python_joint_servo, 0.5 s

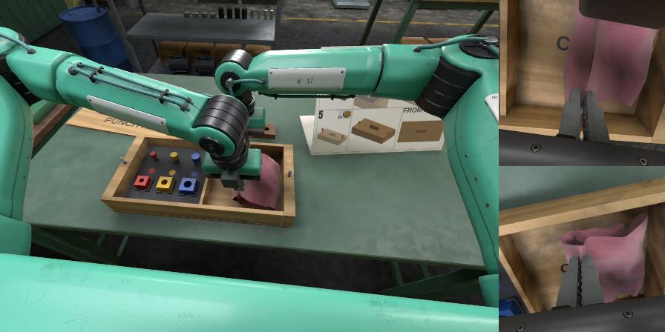R joints 96 9 -98 94 -77 88 84, 501 58 888, -13 -8 -99, 1 -100 8, 2. L joints 98 31 -97 133 85 -80 102, 395 58 890, 11 -8 -99, -1 -100 8, 5. Torso joints 538. Base. Head 6 53. Camera 130 8 1321, 60 6 -80, 10 -100 0
right.servo_j([1.682, 0.150, -1.705, 1.632, -1.349, 1.539, 1.458])
right.gripper.move(0.002)
left.servo_j([1.702, 0.538, -1.701, 2.319, 1.479, -1.397, 1.784])
left.gripper.move(0.005)
torso.move(0.538)
base.move(0.000, 0.000, 0.000)
head.move(0.099, 0.919)

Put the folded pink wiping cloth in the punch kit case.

right.servo_j([1.626, 0.035, -1.751, 1.530, -1.396, 1.512, 1.463])
left.servo_j([1.622, 0.670, -1.770, 2.369, 1.346, -1.340, 1.720])
left.gripper.move(0.000)
head.move(0.098, 0.919)
